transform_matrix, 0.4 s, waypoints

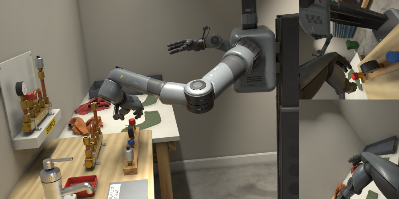R 433 -387 324, 77 60 -21, 62 -79 5, 96, tips 17 -13 122, 29 106 123, 6 107 125, -18 107 121. L 557 192 127, 41 -58 -71, 82 57 0, 43, tips 17 -17 124, 26 -76 125, 6 -77 125, -15 -77 121. Base. Camera 111 1616 579, 23 -94 -25, -97 -21 -10
right matrix: 0.137 0.617 0.775 0.433 0.164 -0.786 0.597 -0.387 0.977 0.046 -0.209 0.324; gripper: 0.096; thumb: 0.017 -0.013 0.122; index: 0.029 0.106 0.123; middle: 0.006 0.107 0.125; ring: -0.018 0.107 0.121
left matrix: -0.406 0.819 0.406 0.557 0.580 0.574 -0.578 0.192 -0.706 0.000 -0.708 0.127; gripper: 0.043; thumb: 0.017 -0.017 0.124; index: 0.026 -0.076 0.125; middle: 0.006 -0.077 0.125; ring: -0.015 -0.077 0.121
base: 0.000 0.000 0.000

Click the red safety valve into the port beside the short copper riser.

right matrix: 0.136 0.618 0.774 0.432 0.164 -0.785 0.597 -0.387 0.977 0.046 -0.208 0.324
left matrix: -0.328 0.883 0.335 0.551 0.626 0.469 -0.623 0.158 -0.708 0.005 -0.706 0.115; gripper: 0.044; index: 0.027 -0.077 0.125
